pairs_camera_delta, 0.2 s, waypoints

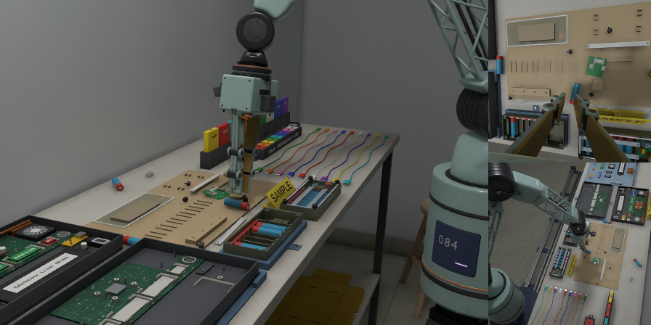R -10 46 1308, -11 98 13, 50 -6 86, 25. Base. Camera 1299, 2 -96 -28

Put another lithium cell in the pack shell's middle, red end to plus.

position x=-3 y=+1 z=+9 rotation rx=-0.1 ry=+4.7 rz=+1.4 | base forward=+0 left=+0 turn_left=+0.0
